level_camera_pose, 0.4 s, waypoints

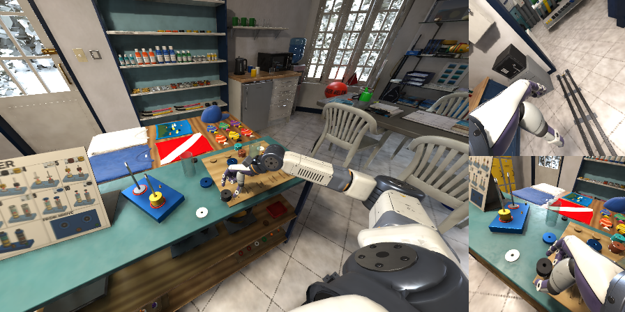R -20 475 418, -36 88 -30, -65 0 76, 38, tips 15 11 124, 15 83 126, 6 43 74, -10 40 66, -21 39 59. L -668 251 -388, 0 100 0, 82 0 58, 96, tips 15 12 123, 21 -106 124, 4 -106 125, -13 -107 122, -28 -104 102. Base. Head -28 37. Camera 555, 0 60 80, 100 0 0
R495619355464588470435500576038t500500500i500500500m500500500r500500500l500500500 L333563153500600500582500558096t500500500i500500500m500500500r500500500l500500500 B500500500 E500500

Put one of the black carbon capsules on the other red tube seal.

R492629358464588469435500576038t500499500
